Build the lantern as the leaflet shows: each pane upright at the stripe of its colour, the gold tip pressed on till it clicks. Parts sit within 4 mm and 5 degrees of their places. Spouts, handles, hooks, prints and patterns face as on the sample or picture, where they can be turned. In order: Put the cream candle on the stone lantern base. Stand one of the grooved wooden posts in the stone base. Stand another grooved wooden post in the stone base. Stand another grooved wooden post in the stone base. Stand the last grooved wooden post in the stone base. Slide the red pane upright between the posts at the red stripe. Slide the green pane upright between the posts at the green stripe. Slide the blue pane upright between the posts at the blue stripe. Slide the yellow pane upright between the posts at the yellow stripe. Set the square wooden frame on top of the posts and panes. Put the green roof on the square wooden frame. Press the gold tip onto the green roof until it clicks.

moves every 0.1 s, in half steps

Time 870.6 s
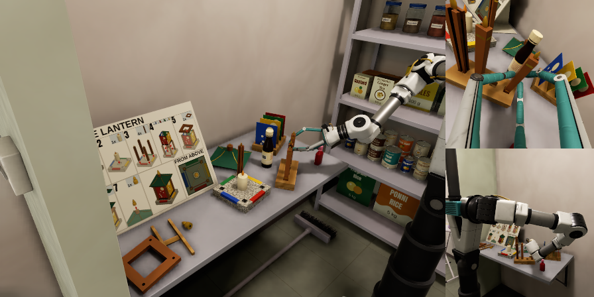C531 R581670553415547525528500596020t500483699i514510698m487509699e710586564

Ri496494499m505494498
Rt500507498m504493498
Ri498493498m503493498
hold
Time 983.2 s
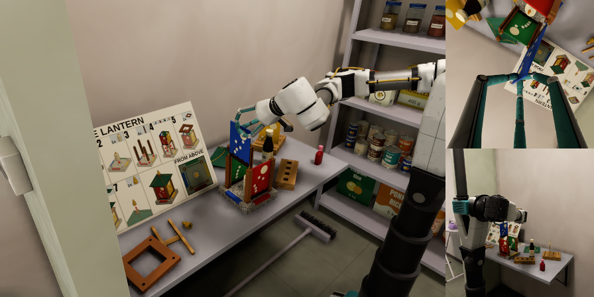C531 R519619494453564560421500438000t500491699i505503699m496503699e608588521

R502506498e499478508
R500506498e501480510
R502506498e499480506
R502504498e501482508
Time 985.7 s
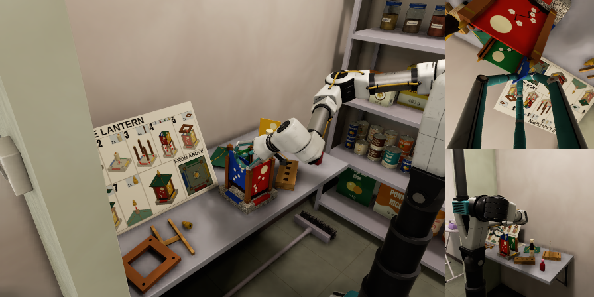C531 R519649494453565560421500438000t500491699i505503699m496503699e609591521

R502540498
R500528498
hold
R502506498
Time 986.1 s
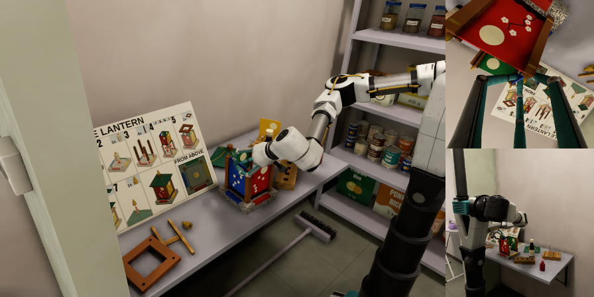C531 R518656494453565559422500438000t500491699i505503699m496503699e610595520

hold
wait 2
R500498498t500507497i490494496m509494496
R498498496t500502499i497498499m503498499
Rt500499500i501500500m499500500
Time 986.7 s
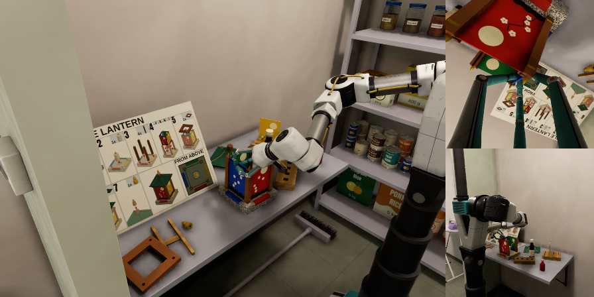C531 R518656494453565559422500438001t500490699i505503699m495503699e610595520

Rt500499500i501501500m499501500
Rt500499500i502501500m499501500
Rt500498500i502501500m498501500
Rt500495500i506503500m494504500
Rt500490500i510506500m489506500
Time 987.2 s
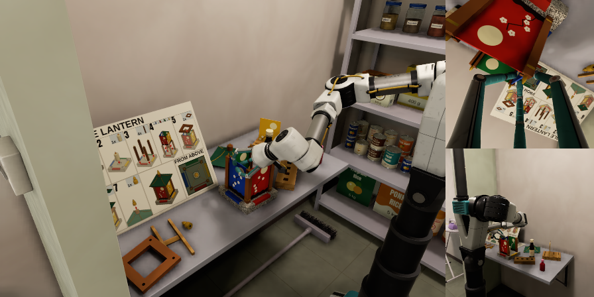C531 R518656494453565559422500438009t500487699i509505699m492505699e610595520

Rt500493500
Ri505503500
hold
R502496498
R504484496
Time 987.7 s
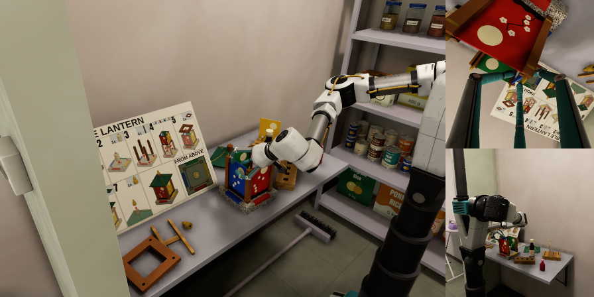C531 R518656494453565559422500438028t500480699i517510699m483510699e610595520

R505468493
R507444491
R507428491e493464507
R505418491
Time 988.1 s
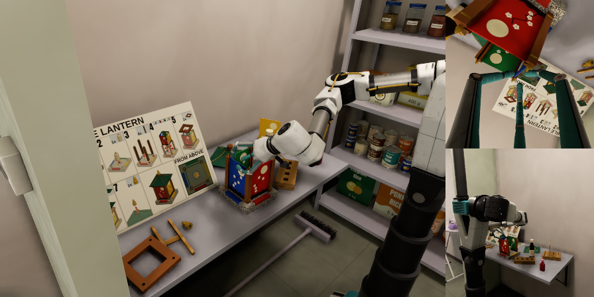C531 R519649493452565559422499438028t500480699i517510699m483510699e609592521

R504422496
R504436496
R502454498
R502474498
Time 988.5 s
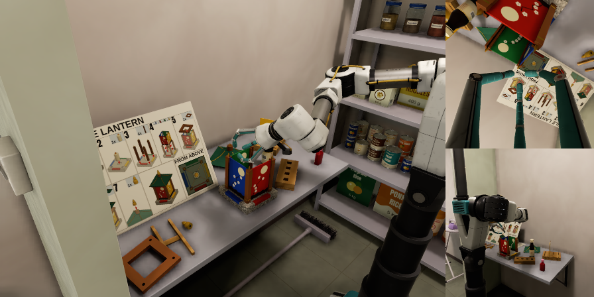C531 R520637492453565559422500438028t500480699i517510699m483510699e609586522

hold
hold
hold
hold
B503492500
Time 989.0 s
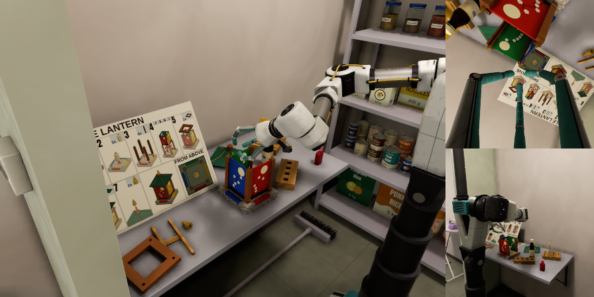C531 R519636492453565559422500438028t500480699i517510699m483510699e608585522

B508479500
B514463500
B518451500
B520444500
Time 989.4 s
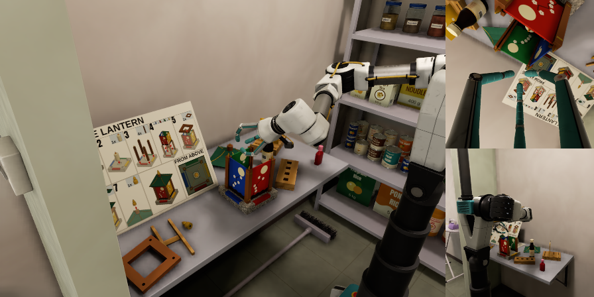C531 R524637503453565560422501438028t500480699i517510699m483510699e615585536

B521444500
B519450500
B516461500
B510475500
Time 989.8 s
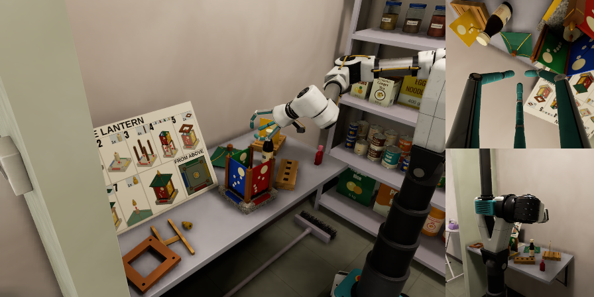C531 R538636526452565559422499438028t500480699i517510699m483510699e626585555

B505490500
hold
hold
hold
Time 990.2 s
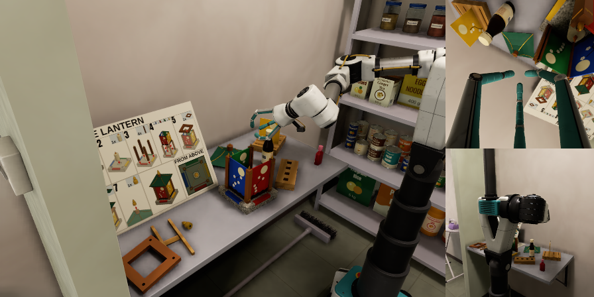C531 R537636526453565559422500438028t500480699i517510699m483510699e625585555

hold
hold
hold
hold
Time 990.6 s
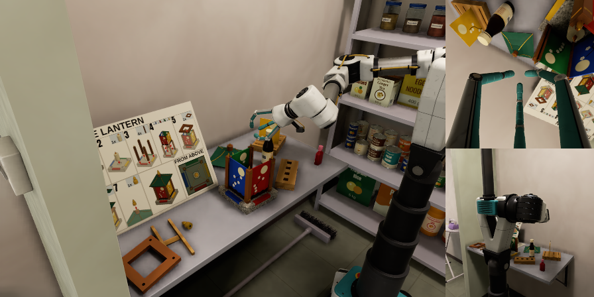C531 R537636527453565559422500438028t500480699i517510699m483510699e627585557

hold
hold
hold
R507500515496504504500t500504500i496498500m504498500 B500500500
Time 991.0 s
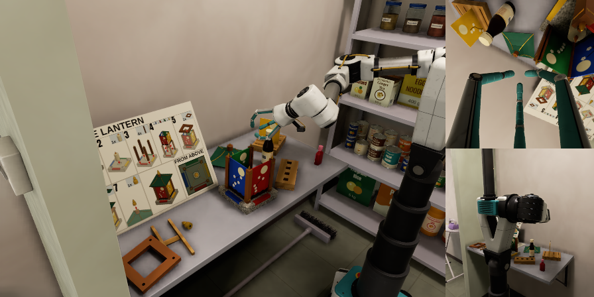C531 R538636527453565559422500438028t500480699i517510699m483510699e627585557

R515502535491510507500
R521502550483518514500t500504500m503498500
R521500550476522518500t500503500i496497499m504497499
R518500543472526523500t500501500i500499500m500499500
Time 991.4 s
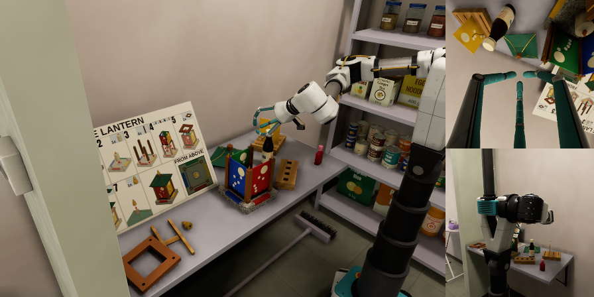C531 R540637534453567558417489445017t500485699i513508699m487507699e631589564

R516500539472528523500t500502499i497498499m504498499
R515500535472528523500t500499501i501501501m499501501
R515502537472528523500t500499501
R515502535472528523500i502501501e537532531
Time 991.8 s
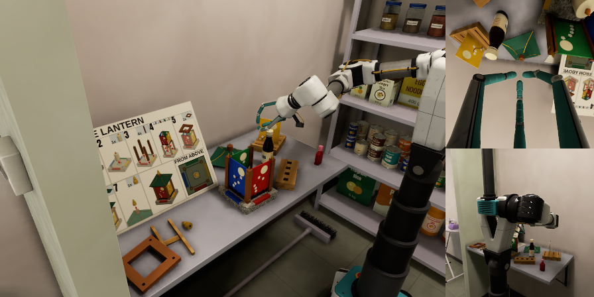C531 R543637541453570553412469463017t500485700i512507699m488507700e638595570

R515502535472528523500e537530529
R515500535472528523500
R515500535472528523500
R515502535470528523500
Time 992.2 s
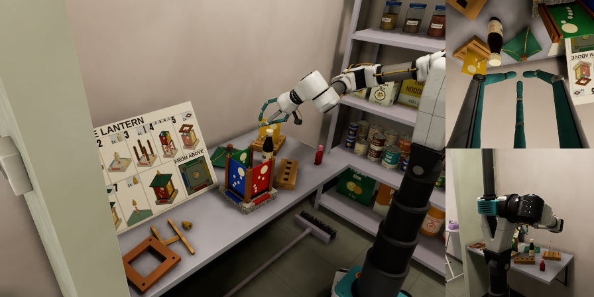C531 R546638547452573549413453485018t500485700i513507700m487507700e644601574

R513502535472528523500
R515502535472528523500
R513500535472528523500
R515500535472528523500
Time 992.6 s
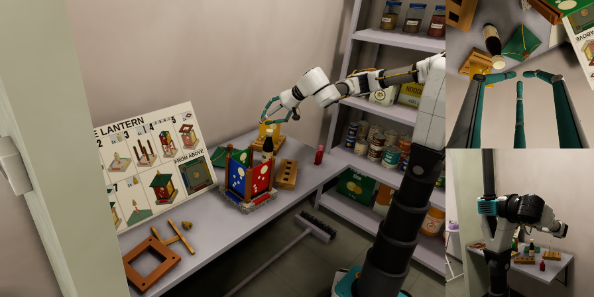C531 R548638553450574544420441508018t500485700i513507700m487507700e652608578

R515502535472528523500
R515504535472528523500e545534514
R515502535472528523500e545532514
R515502535472528523500e545532510
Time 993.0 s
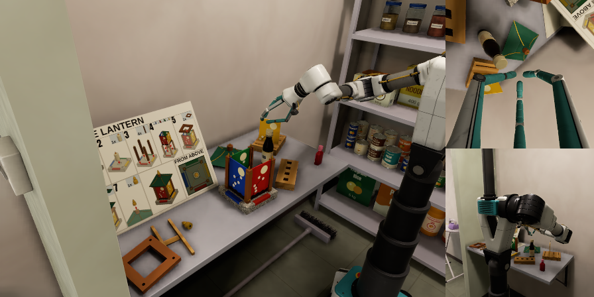C531 R550639560447575540432434532018t500485700i513507700m487507700e660614580

R515502535472528523500e547536506
R515504533472528523500e547536504
R515504533472528523500
R515504535472528523500
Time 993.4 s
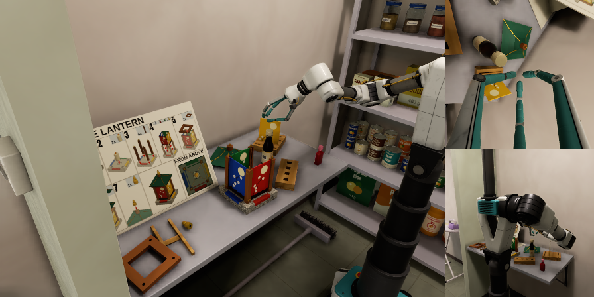C531 R553640566443574536448434554018t500485700i513507700m487507700e668620581

R513502535472528523500
R515504533472528523500
R515504533472528523500
R515504533472528523500
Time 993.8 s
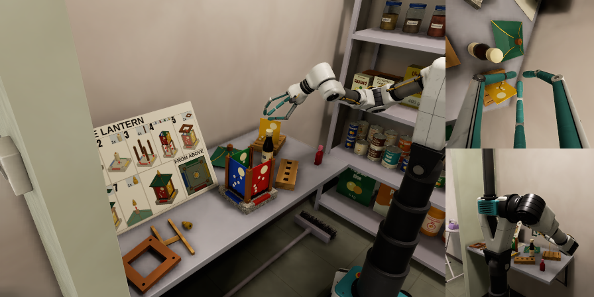C531 R555641572439572533468439573018t500485700i513507700m487507700e675627580

R515504535472528523500
R515504533472528523500e543530490
R515504533472528523500e541530488
R515504533472530523500e541530486
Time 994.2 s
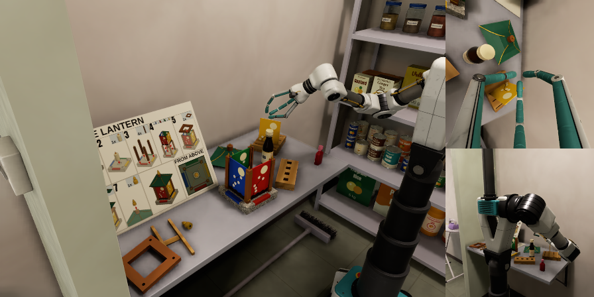C531 R557641578435569532489450586018t500485700i513507700m487507700e683632578

R515506533472530523500e539532482
R513506533472528523500
R513506533472528523500
R515506533472528523500
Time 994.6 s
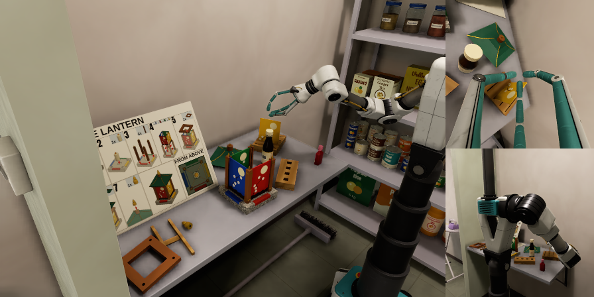C531 R560643584431565531510466593018t500485700i513507700m487507700e689638574

R515506533472528523500
R515508531472528523500
R515508533472528523500
R515512537472528523500e531528469
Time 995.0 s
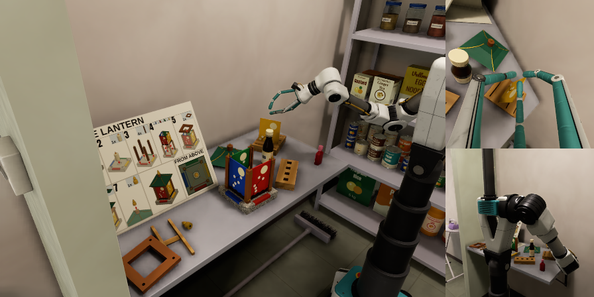C531 R562644591428561532529485594018t500485700i513507700m487507700e694643569

R516516541474528522500e531524471
R514526545480522518500
R512536541487514511500
R505540530
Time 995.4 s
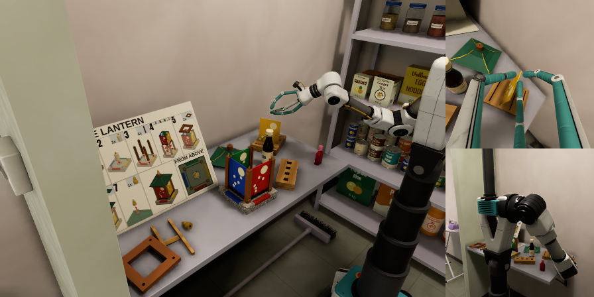C531 R564647598426558534542501591018t500485700i513507700m487507700e699647564

R499538516
R496526502
hold
hold
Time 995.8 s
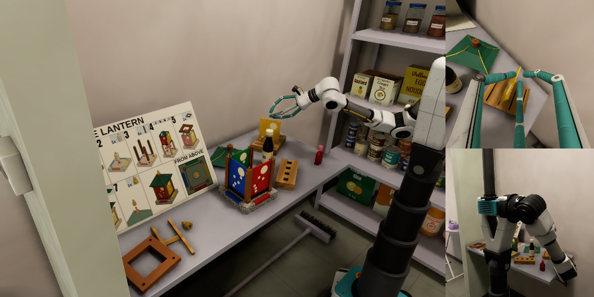C531 R564653601426558534544503590018t500485700i513507700m487507700e700648563

hold
R496514498500502500500
R494528501
R492540503e507508491
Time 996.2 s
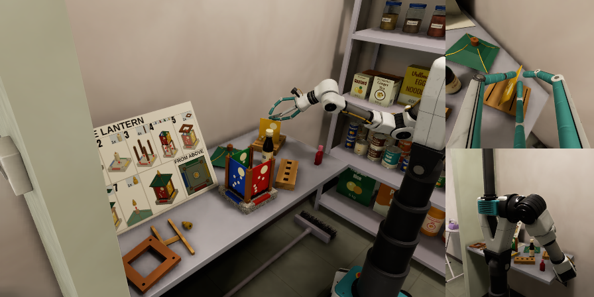C531 R564656601426558535544503590018t500485700i513507700m487507700e700649562

R492540503e507506493
R492536501e508504495
R494528499
R496516496
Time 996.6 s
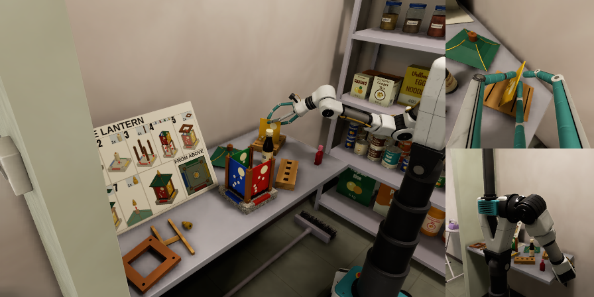C531 R563663602426558535544503590018t500485700i513507700m487507700e701650560

hold
hold
R500496498
Rt500505500i495498500m505497500
hold
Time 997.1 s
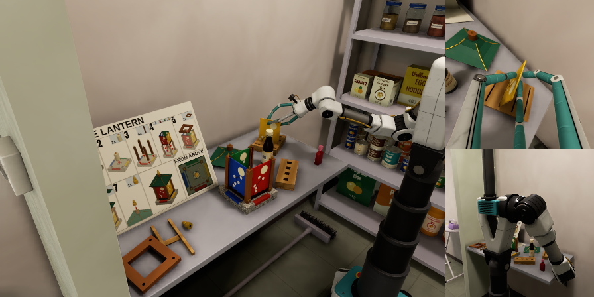C531 R562663602426558535544503590012t500488700i511506700m490506700e701650560

Rt500505500i495497500m505497500
Rt500505500i496497500m505497500
Rt500505500i496497500m505497500
Rt500500499i495497500m501499500
Rt500504498i496497498m504497498
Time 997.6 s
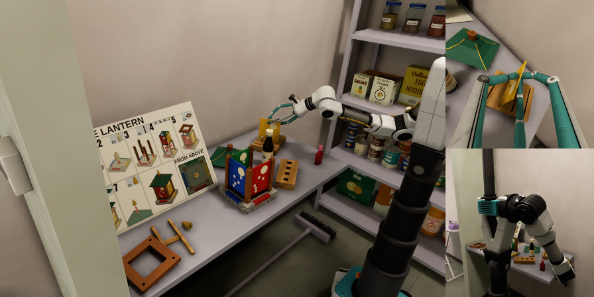C531 R562663602426558535544503590003t500491700i506504700m494504701e701650560

Rt500509497i492495496m509494495
Rt500513495i489493494m514491493
Rt500513495i488492494m514491493
Ri488491494
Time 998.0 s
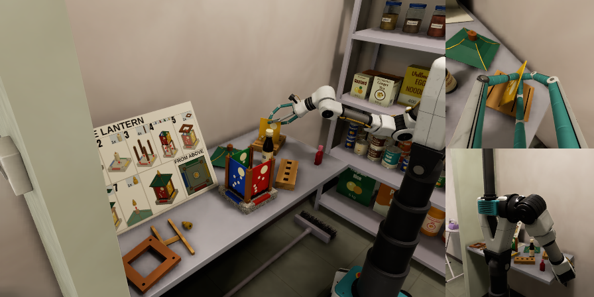C531 R562663602426558535544503590000t500492699i504504699m495504699e701650560

Rt500511496m513490494
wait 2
R500480498
R500458498
R500426498
R500406498e481478532
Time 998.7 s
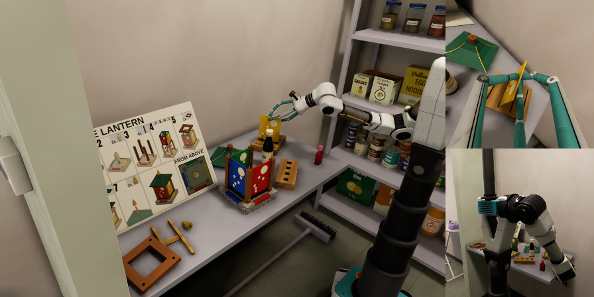C531 R562658602426557535544503590000t500493699i504504699m495503699e699649561

R500388496e474472541
R500380498e468466543
R500378496e460464542
R500376496e455460540
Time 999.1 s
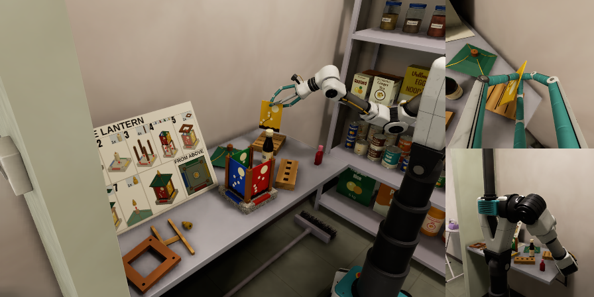C531 R562638602426557535544503590000t500493699i504504699m495503699e693643568

R500376496i489490494m513489494e453458540
R500376498e451454539
R500384498e451452537
R500394496e455454532
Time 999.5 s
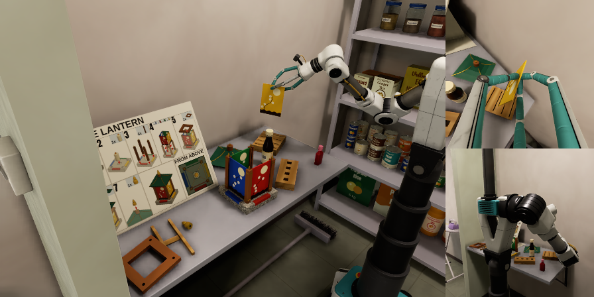C531 R563617602426557535544503590000t500492699i505503699m496503700e685636575

R500416496e464462525
R500440496e476472518
R500466496
hold
